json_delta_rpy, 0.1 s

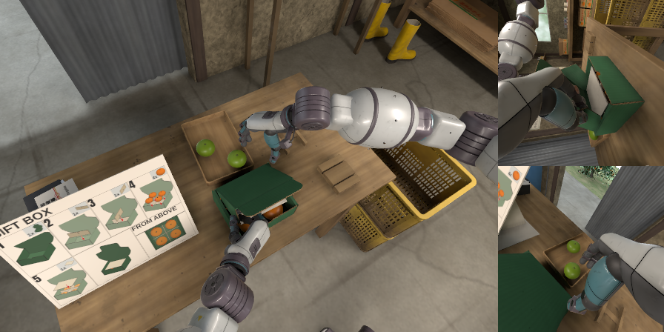R 735 -135 168, -8 8 -99, 98 17 -6, 85, tips 21 6 153, 30 111 155, 6 110 154. L 621 47 135, 79 -18 -58, 16 98 -9, 0, tips 23 -48 152, 32 -65 154, 6 -67 154. Base. Camera 424 229 910, 34 -35 -87, -66 -75 5

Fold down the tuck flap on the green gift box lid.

{"right": {"position": {"x": 3.0, "y": 6.4, "z": -3.0}, "rotation": {"roll": 2.1, "pitch": 2.7, "yaw": -2.1}, "grip": 0.72}}
